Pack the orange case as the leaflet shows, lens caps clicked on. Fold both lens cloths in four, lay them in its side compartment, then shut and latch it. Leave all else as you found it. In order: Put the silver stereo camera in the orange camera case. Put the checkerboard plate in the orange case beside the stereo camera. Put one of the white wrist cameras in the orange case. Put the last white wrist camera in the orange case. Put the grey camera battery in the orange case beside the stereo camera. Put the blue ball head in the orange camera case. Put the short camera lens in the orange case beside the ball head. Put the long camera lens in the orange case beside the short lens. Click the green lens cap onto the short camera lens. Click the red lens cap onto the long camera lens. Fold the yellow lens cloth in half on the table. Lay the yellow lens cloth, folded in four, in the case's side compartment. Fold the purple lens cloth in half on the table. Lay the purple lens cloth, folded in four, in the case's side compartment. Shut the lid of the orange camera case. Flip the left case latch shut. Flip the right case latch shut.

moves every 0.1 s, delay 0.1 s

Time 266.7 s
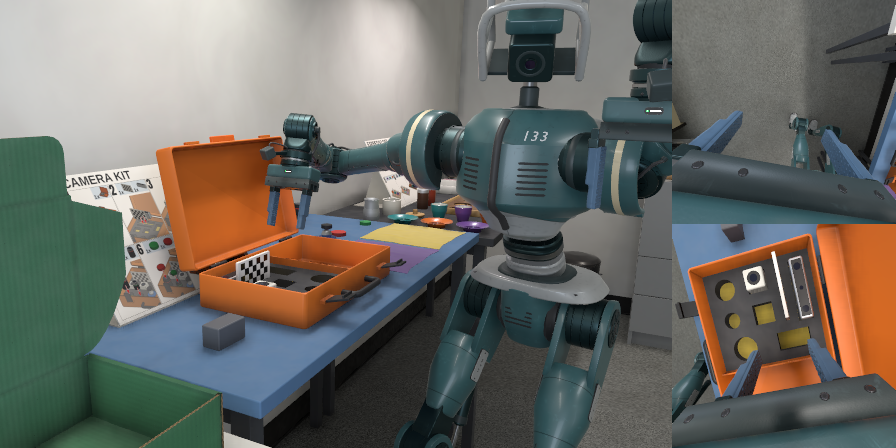C512 R477563568486595473411500546064e499539648 L593526422499600500426500567110e658477459

R512498541e531526514
R513499541501502500500e533517515
R515499540501502500500e536512517
R515498540501502500500e537507517
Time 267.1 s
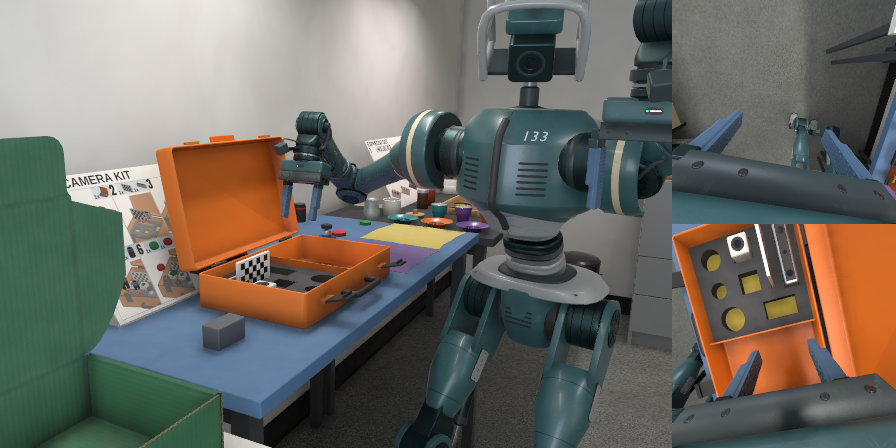C512 R482563586486595473412500548064e514554654 L593526422499600500426500567110e658477459

R514499540501502499500e539504517
R514500540501502499500e542501517
R515500542e546498516
R517500544500501500500e548502510
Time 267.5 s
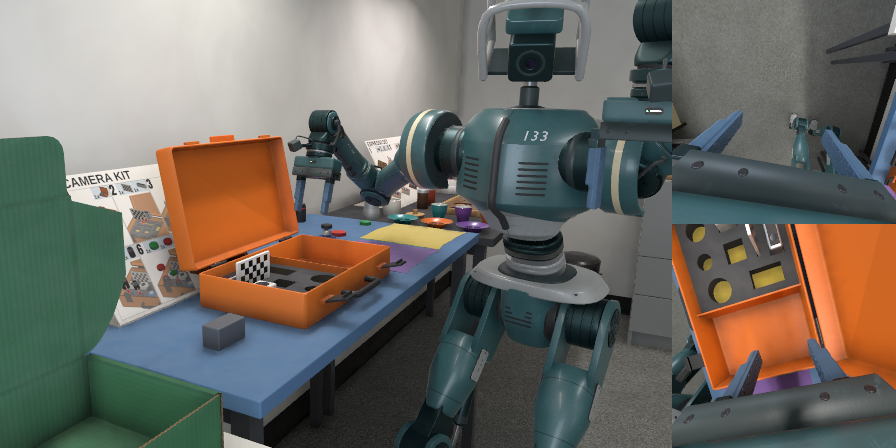C512 R488562603486596474413500550064e531557662 L593526422499600500426500567110e658477459

R519501545e551501507
R519503545e549502503
R518503543e541505498
R516504541e535504496
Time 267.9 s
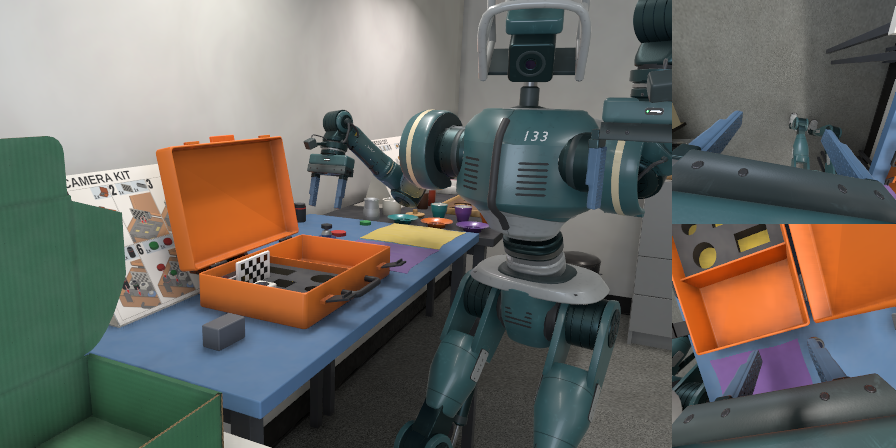C512 R496563623485595474414500551064e554558665 L593526422499600500426500567110e658477459

R511504535e527500497
R505504528e517498499
R496505524501499500500e506497501
R486505523501498500500
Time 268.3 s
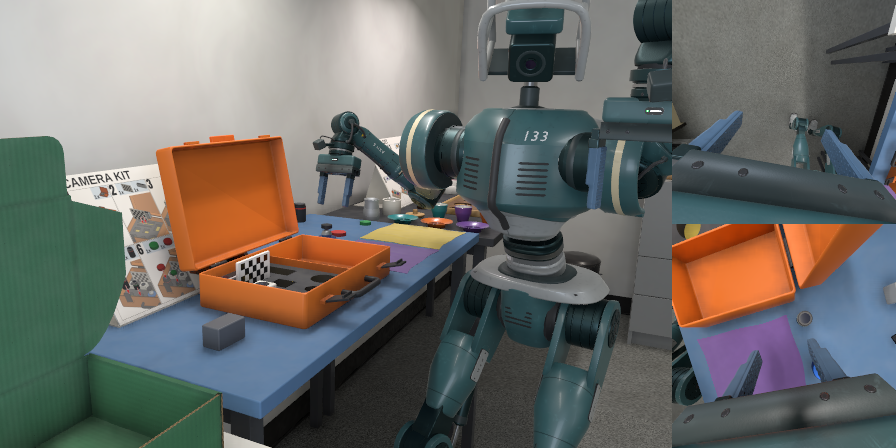C512 R500565638485596474414500550064e566558664 L593526422499600499426500567110e658477459

R477505523500498500500
R470506526500498500500
R465506528
R462506528501499500500
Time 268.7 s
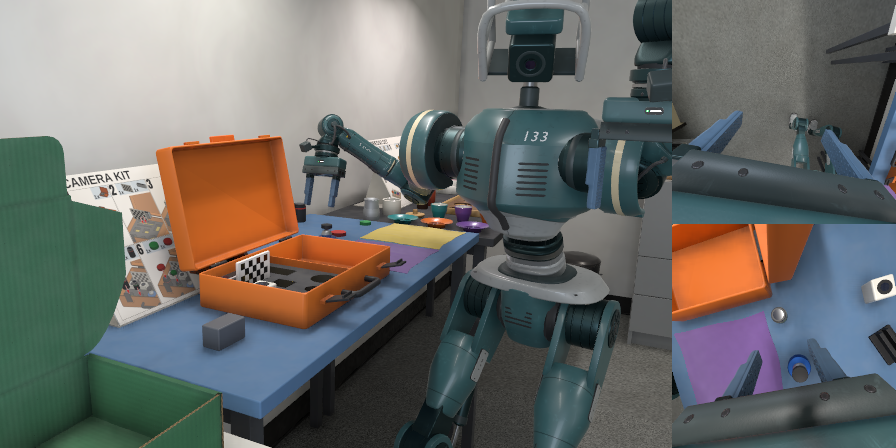C512 R488567649486595473412501547064e560556666 L593526422499600499426500567110e658477459

R462507527501498500500
R463507525e469494501
R463507520501499501500e468495499
R462507513e468491499
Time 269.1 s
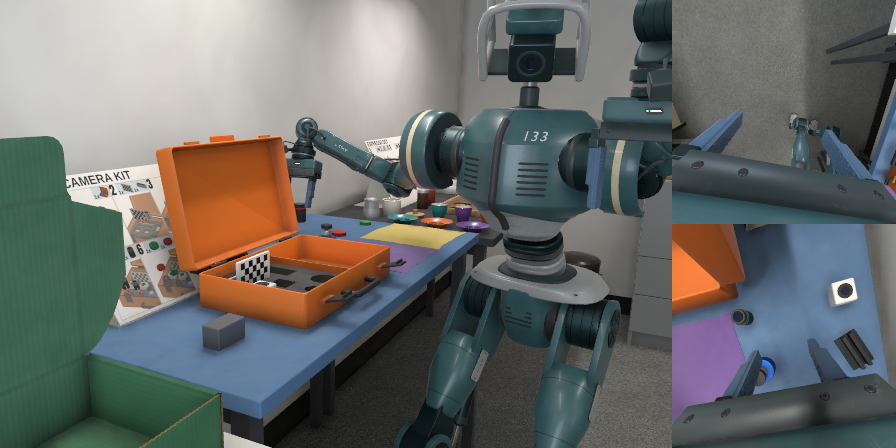C512 R472570660487596473411501545064e547551668 L593526422499600499426500567110e658477459

R460508506e467491497
R458508500
R457509497
R459511494e464495489
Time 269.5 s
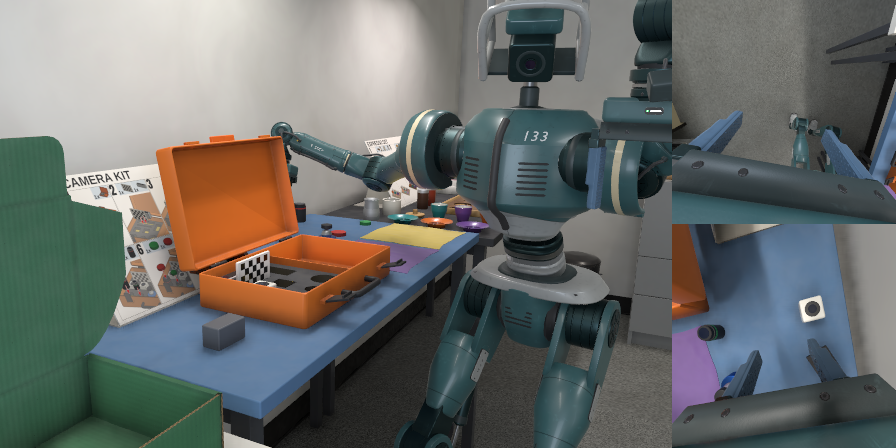C512 R454573662487596473411501545064e533547666 L593526422499600499426500567110e658477459

R464512493e468499487
R471513493
R479513494
R486510495
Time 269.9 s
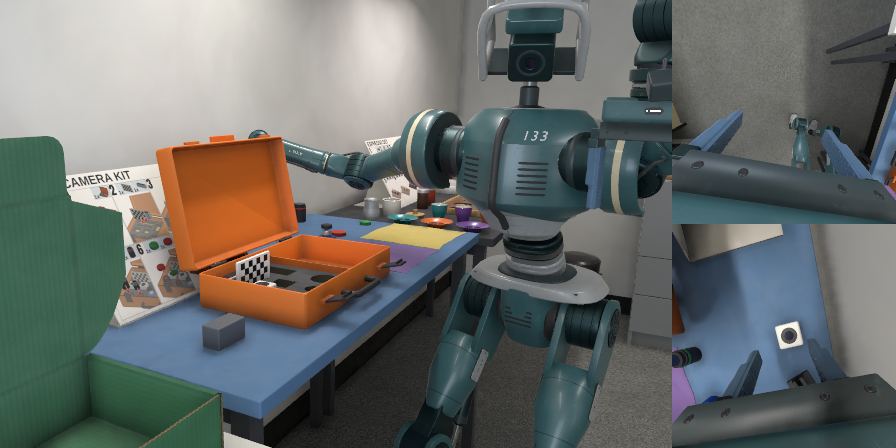C512 R439579659487596473411500545064e519545661 L593526422499600499426500567110e658477459

R492506497
hold
hold
hold
R500508499
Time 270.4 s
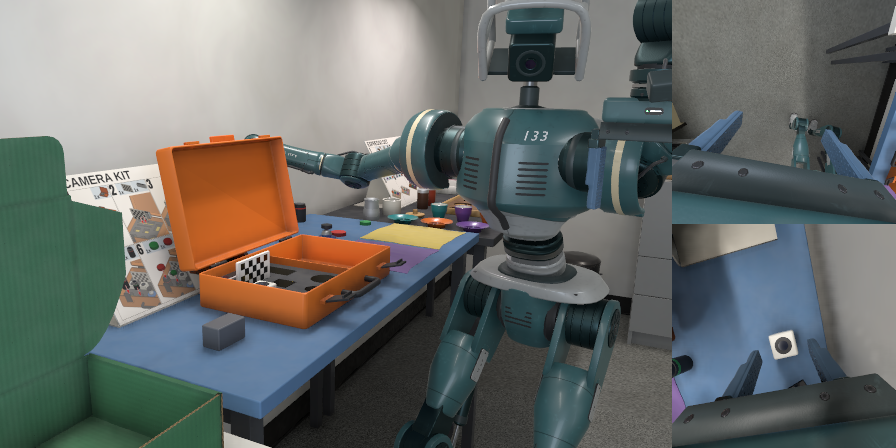C512 R436581658487595473411500545064e516544660 L593526422499600499426500567110e658477459

R500516498500499500500
R500518498
R500517498
R500517498500499500500
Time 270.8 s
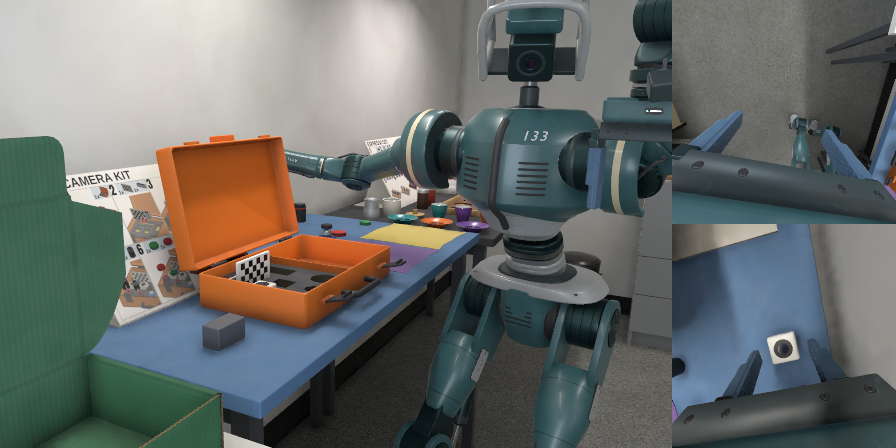C512 R436587658487596473410500544064e517546660 L593526422499600499426500567110e658477459

R500516499
R500510500
R500503500
hold
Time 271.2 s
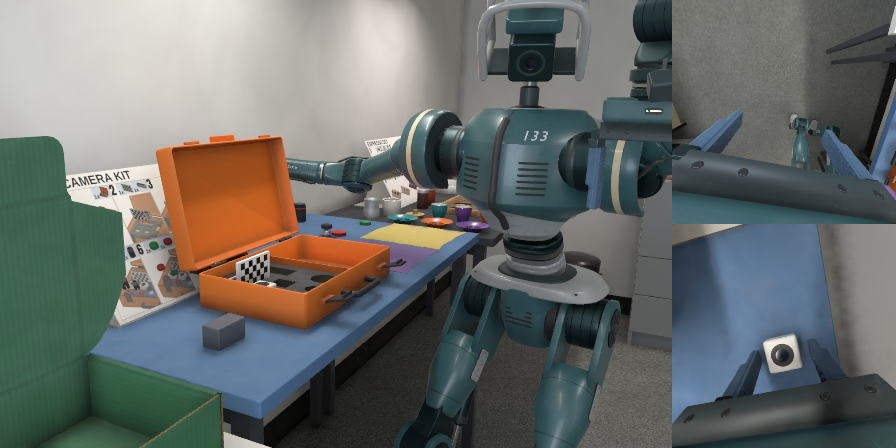C512 R436593657487595473410500543064e517548659 L593526422499600499426500567110e658477459

R500500500500500500493
hold
hold
R500499500500500500493
hold
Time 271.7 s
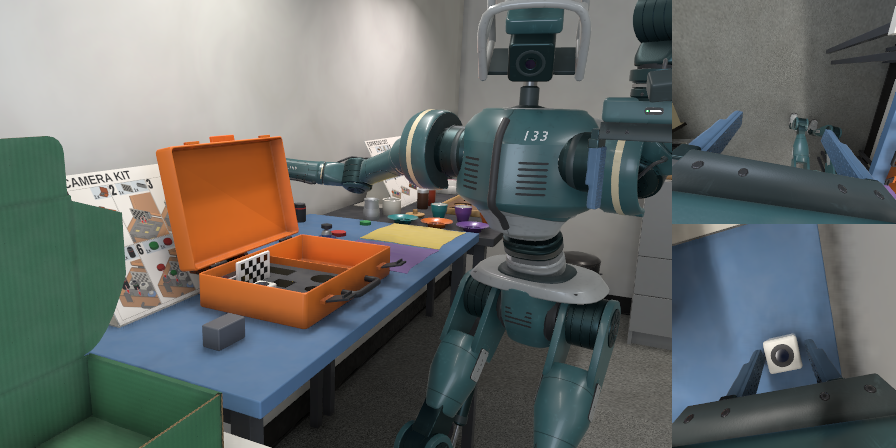C512 R436593657487595473410500543057e517548659 L593526422499600499426500567110e658477459

R500500500500500500493
hold
R500500500500500500493
hold
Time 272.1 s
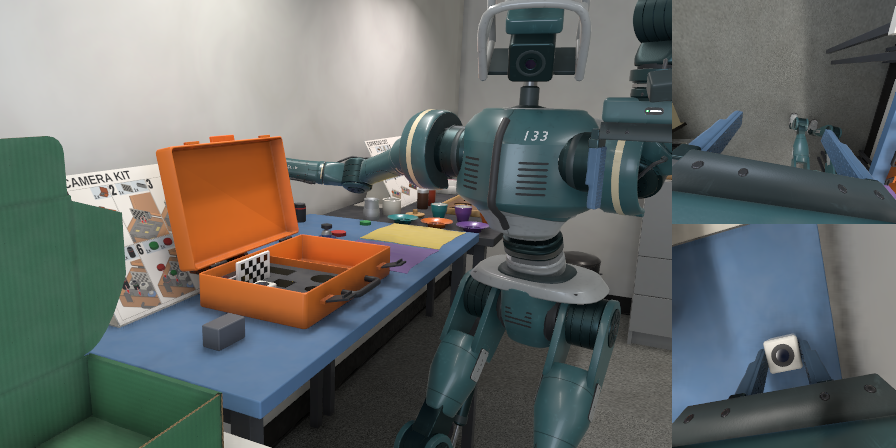C512 R436593657487595473410500543043e517548659 L593526422499600499426500567110e658477459

hold
hold
R500500500500500500493
R500500500500500500504
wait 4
R501491501
R503482502
R507474504
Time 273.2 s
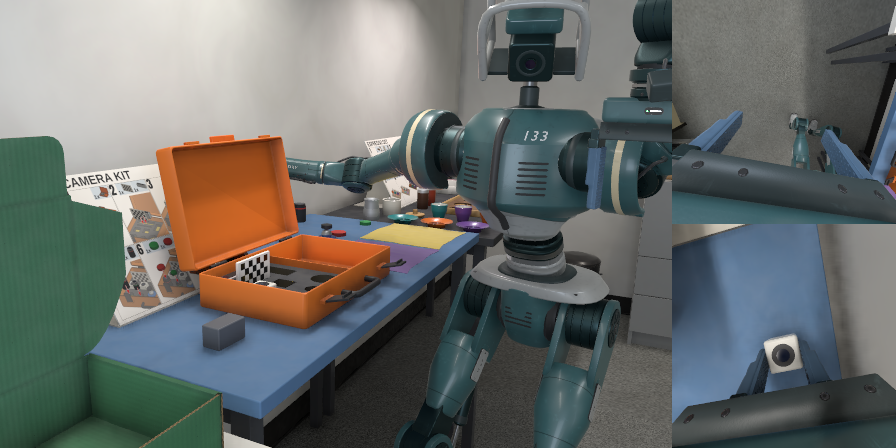C512 R436591657487595473410500544041e517547659 L593526422499600499426500567110e658477459

R512469506
R522472508
R533478509
R542482508
